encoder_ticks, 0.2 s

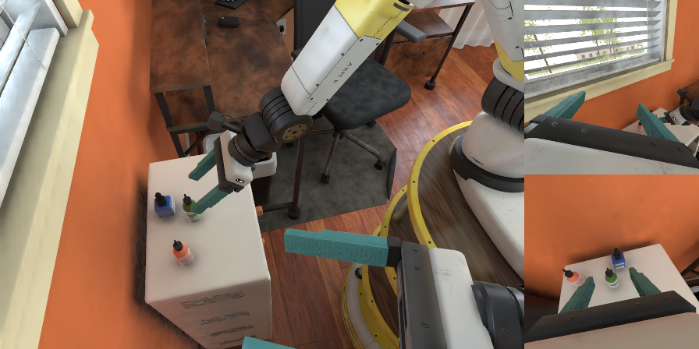R joints -13 35 -22 116 160 17 18, 725 -195 931, 72 -1 -70, -1 -100 0, 75. L joints 4 -1 -4 136 130 42 2, 618 115 1211, 89 -42 -17, -45 -81 -38, 110. Camera 641 191 1488, -9 -58 -81, -98 19 -3
1897,2450,1795,3372,3872,2246,2255,75,2097,2041,2004,3599,3528,2523,2073,110

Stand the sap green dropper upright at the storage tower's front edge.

1863,2524,1746,3339,3829,2283,2342,75,2097,2040,2004,3599,3526,2523,2073,110
